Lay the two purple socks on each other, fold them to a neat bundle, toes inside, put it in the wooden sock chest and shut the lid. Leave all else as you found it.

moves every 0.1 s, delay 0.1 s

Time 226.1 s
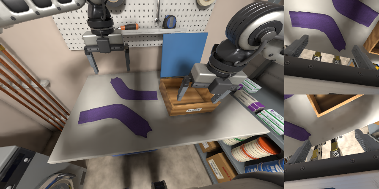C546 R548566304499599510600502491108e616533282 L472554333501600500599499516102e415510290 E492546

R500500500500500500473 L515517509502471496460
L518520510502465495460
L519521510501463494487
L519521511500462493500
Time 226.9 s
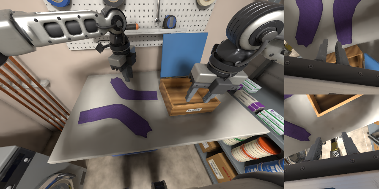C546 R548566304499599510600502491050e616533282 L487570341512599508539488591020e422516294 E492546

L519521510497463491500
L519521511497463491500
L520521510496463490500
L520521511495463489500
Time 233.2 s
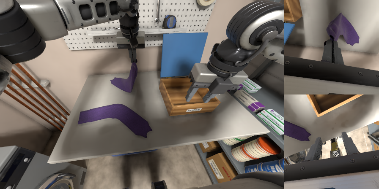C546 R548566304499599510600502491050e616533282 L490556364504597523400504502003e443511296 E492546

L485443508509501492500
L488447508509501493500
L491451508510503495500
L492455508513507500500
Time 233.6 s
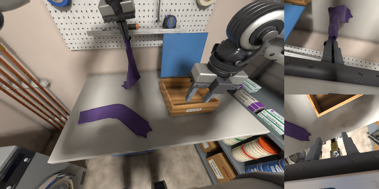C546 R548566304499599510600502491050e616533282 L484532367515592536401514506003e436502292 E492546

L492460508515511506500
L494472507514516517500
L496484505512519526500
L498492503508522529500
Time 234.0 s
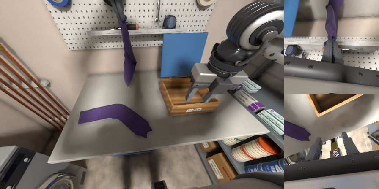C546 R548566304499599510600502491050e616533282 L481517371509585552404494527003e435495288 E492546

L498495502505524528500
L497498502502527525500
L496501502499529521500
L496503502498529517500
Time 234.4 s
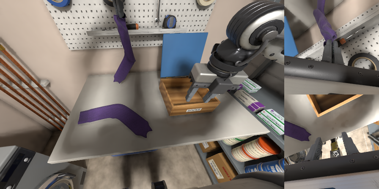C546 R548566304499599510600502491050e615533282 L480515372497582557431457558003e438493287 E492546

L497503501498527515500
L498503500499521511500
L499502500499514506500
L500501500499507502500
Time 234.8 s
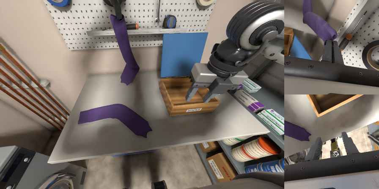C546 R548566304499599510600502491050e615533282 L478516372501583555465448578003e436494288 E492546

L500501500
hold
hold
hold
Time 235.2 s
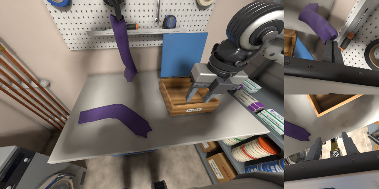C546 R548566304499599510600502491050e616533282 L478516372502584555468448580003e436494288 E492546

hold
hold
hold
hold
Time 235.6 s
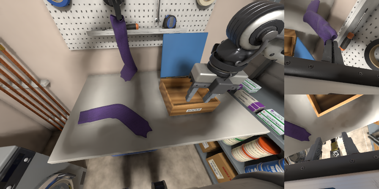C546 R548566304499599510600502491050e616533282 L478516372502584555468449580003e436494288 E492546

hold
hold
hold
hold
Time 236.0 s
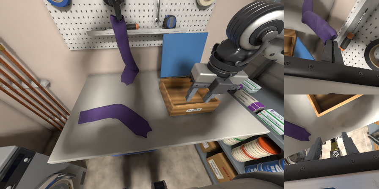C546 R548566304499599510600502491050e616533282 L478516372502584555468449580003e436494288 E492546

hold
hold
hold
hold
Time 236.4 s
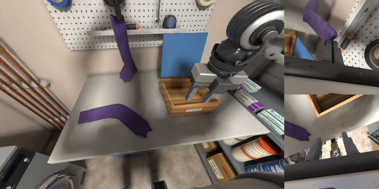C546 R548566304499599510600502491050e616533282 L478516372502584555468449580003e436494288 E492546

hold
hold
hold
hold
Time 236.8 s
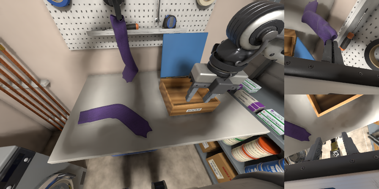C546 R548566304499599510600502491050e616533282 L478516372502584555468449580003e436494288 E492546

hold
hold
hold
hold
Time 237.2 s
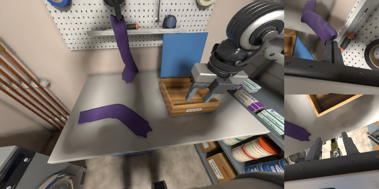C546 R548566304499599510600502491050e616533282 L478516372502584555468449580003e436494288 E492546

hold
hold
hold
hold
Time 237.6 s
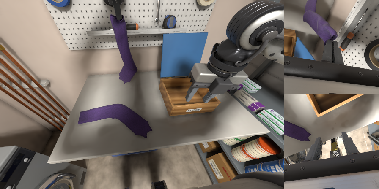C546 R548566304499599510600502491050e616533282 L478516372502584555468449580003e436494288 E492546

hold
hold
hold
hold
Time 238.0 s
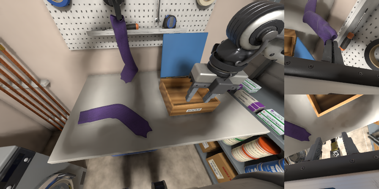C546 R548566304499599510600502491050e616533282 L478516372502584555468449580003e436494288 E492546

hold
hold
hold
hold
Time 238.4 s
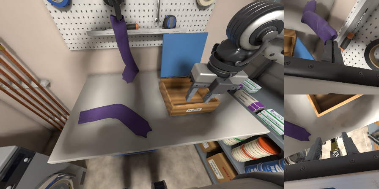C546 R548566304499599510600502491050e616533282 L478516372502584555468449580003e436494288 E492546

hold
hold
hold
hold
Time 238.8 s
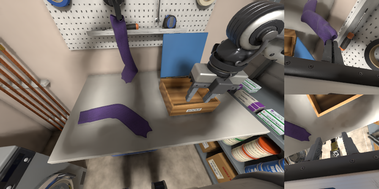C546 R548566304499599510600502491050e616533282 L478516372502584555468449580003e436494288 E492546

hold
hold
hold
hold
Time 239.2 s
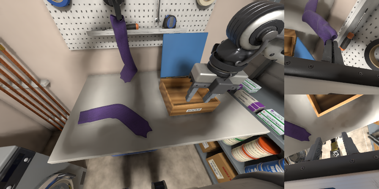C546 R548566304499599510600502491050e616533282 L478516372502584555468449580003e436494288 E492546

hold
hold
hold
hold
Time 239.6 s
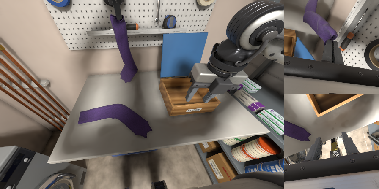C546 R548566304499599510600502491050e616533282 L478516372502584555468449580003e436494288 E492546

hold
hold
hold
hold
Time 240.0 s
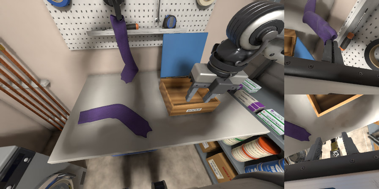C546 R548566304499599510600502491050e616533282 L478516372502584555468449580003e436494288 E492546

hold
hold
hold
hold
hold
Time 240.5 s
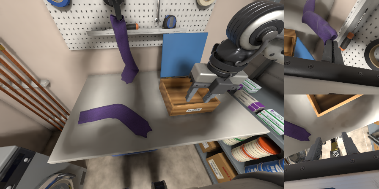C546 R548566304499599510600502491050e616533282 L478516372502584555468449580003e436494288 E492546

hold
hold
hold
hold
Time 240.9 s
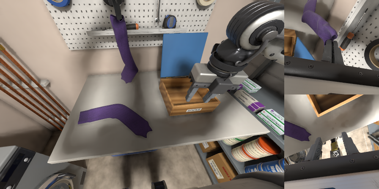C546 R548566304499599510600502491050e616533282 L478516372502584555468449580003e436494288 E492546

hold
hold
hold
hold
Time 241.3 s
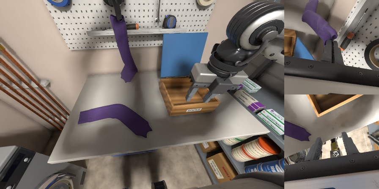C546 R548566304499599510600502491050e616533282 L478516372502584555468449580003e436494288 E492546

hold
L500499500501504505500
L500498500502509509500
L501497500502513513500
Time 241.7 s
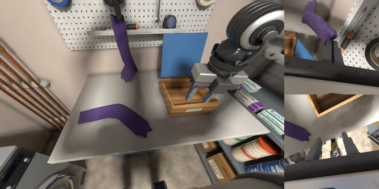C546 R548566304499599510600502491050e616533282 L478516372500583556474446580003e436494288 E492546

L500496500501516515500
L500497500501517516500
L500498500500518515500
L500499500499519513500
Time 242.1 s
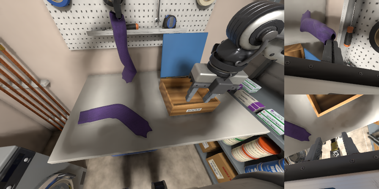C546 R548566304499599510600502491050e615533282 L478515372496581558507442581003e437493287 E492546

L500499500499519512500
L499500500499519511500
L500500500498519509500
L500500499498519508500
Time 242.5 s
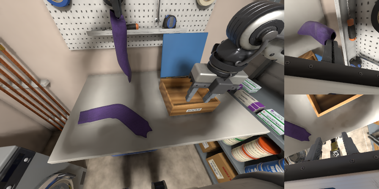C546 R548566304499599510600502491050e615533282 L478514372498582558540448575003e437493288 E492546

L500500499498519506500
L500500499498517504500
L500500500499512503500
L500500500500506501500
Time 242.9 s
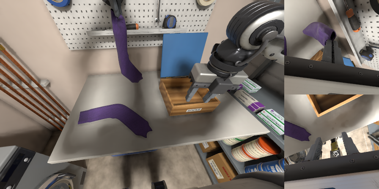C546 R548566304499599510600502491050e616533282 L478514372506583555563454563003e434494288 E492546

L500500500500502500500
hold
hold
hold
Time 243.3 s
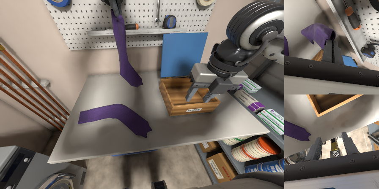C546 R548566304499599510600502491050e616533282 L478514372508583555565454561003e434495288 E492546

hold
hold
hold
hold
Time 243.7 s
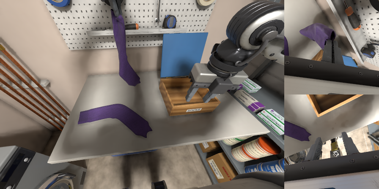C546 R548566304499599510600502491050e616533282 L478514372507583555565454561003e434495288 E492546

hold
hold
hold
hold
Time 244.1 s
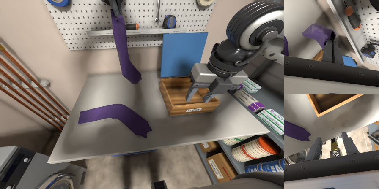C546 R548566304499599510600502491050e616533282 L478514372507583555565454561003e434495288 E492546

hold
hold
hold
hold
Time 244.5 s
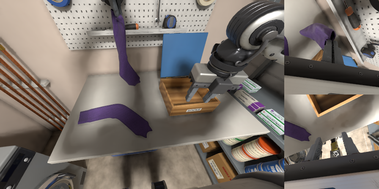C546 R548566304499599510600502491050e616533282 L478514372507583555565454561003e434495288 E492546

hold
hold
hold
hold
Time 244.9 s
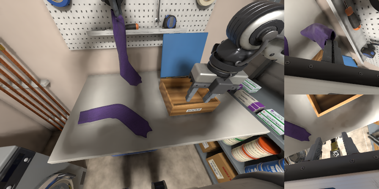C546 R548566304499599510600502491050e616533282 L478514372507583555565454561003e434495288 E492546

hold
hold
hold
hold
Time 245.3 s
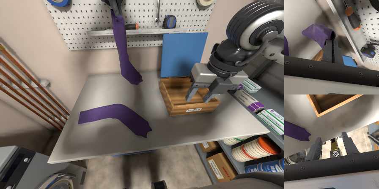C546 R548566304499599510600502491050e616533282 L478514372507583555565454561003e434495288 E492546

hold
hold
hold
hold
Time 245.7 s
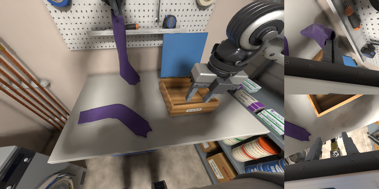C546 R548566304499599510600502491050e616533282 L478514372507583555565454561003e434495288 E492546

hold
hold
hold
hold
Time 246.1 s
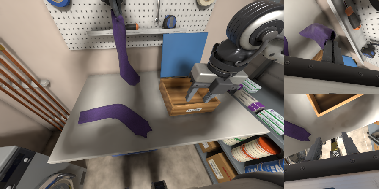C546 R548566304499599510600502491050e616533282 L478514372507583555565454561003e434495288 E492546

hold
hold
hold
hold
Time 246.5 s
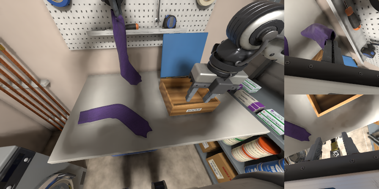C546 R548566304499599510600502491050e616533282 L478514372507583555565454561003e434495288 E492546

hold
hold
hold
hold
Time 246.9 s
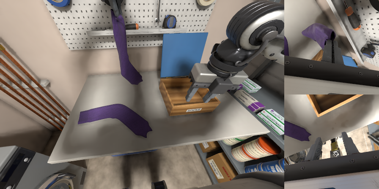C546 R548566304499599510600502491050e616533282 L478514372507583555565454561003e434495288 E492546

hold
hold
hold
hold
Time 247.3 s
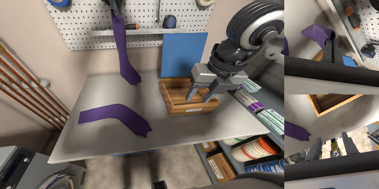C546 R548566304499599510600502491050e616533282 L478514372507583555565454561003e434495288 E492546

hold
hold
hold
hold
hold
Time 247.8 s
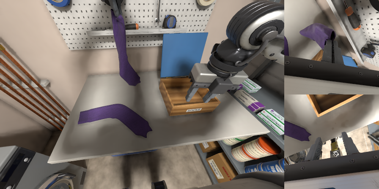C546 R548566304499599510600502491050e616533282 L478514372507583555565454561003e434495288 E492546

hold
hold
hold
hold
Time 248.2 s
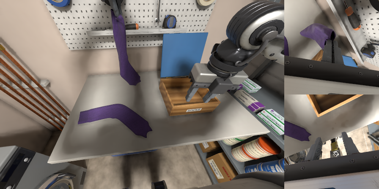C546 R548566304499599510600502491050e616533282 L478514372507583555565454561003e434495288 E492546

hold
hold
hold
hold
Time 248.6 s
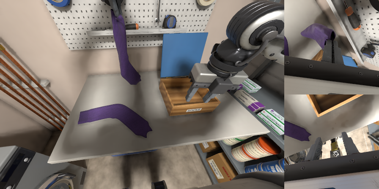C546 R548566304499599510600502491050e616533282 L478514372507583555565454561003e434495288 E492546

hold
hold
hold
hold
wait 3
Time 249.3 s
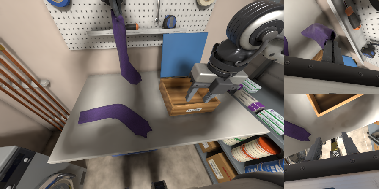C546 R548566304499599510600502491050e616533282 L478514372507583555565454561003e434495288 E492546

hold
hold
hold
hold
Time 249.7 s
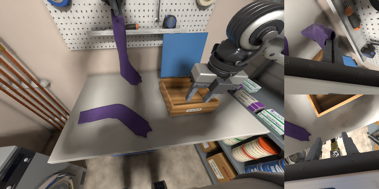C546 R548566304499599510600502491050e616533282 L478514372507583555565454561003e434495288 E492546

hold
hold
hold
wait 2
L500500500500504502500
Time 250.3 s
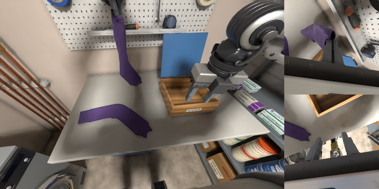C546 R548566304499599510600502491050e616533282 L478514372507583555565454561003e434495288 E492546

L500501500500509505500
L500501500500514507500
L500501500501518509500
L500500500502520510500
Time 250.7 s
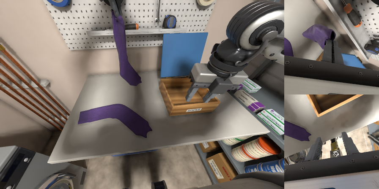C546 R548566304499599510600502491050e616533282 L478515372509584554575459552003e434495288 E492546

L500500500502520510500
L500501500501520510500
L500502500501520510500
L500501500502520510500
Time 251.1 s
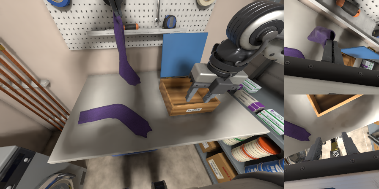C546 R548566304499599510600502491050e616533282 L478515372512584553592471525003e432496289 E492546

L500501500502520509500
L500501500502516507500
L499500500502511505500
hold
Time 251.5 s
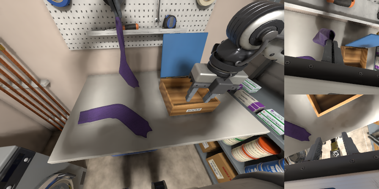C546 R548566304499599510600502491050e616533282 L478516372516584551599483497003e432497289 E492546

hold
L501500500
hold
hold
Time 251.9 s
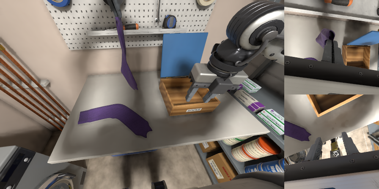C546 R548566304499599510600502491050e616533282 L478515372517584551599485493003e431497289 E492546

hold
hold
L500500500500501500500
hold
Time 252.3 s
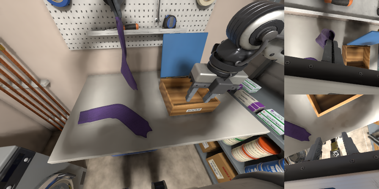C546 R548566304499599510600502491050e616533282 L478515372516584551599485493003e431497289 E492546

hold
hold
hold
hold
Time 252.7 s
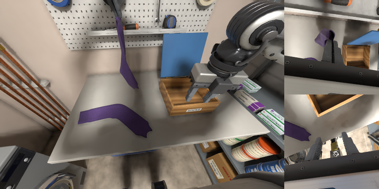C546 R548566304499599510600502491050e616533282 L478515372517584551599485492003e431497289 E492546

hold
hold
hold
hold
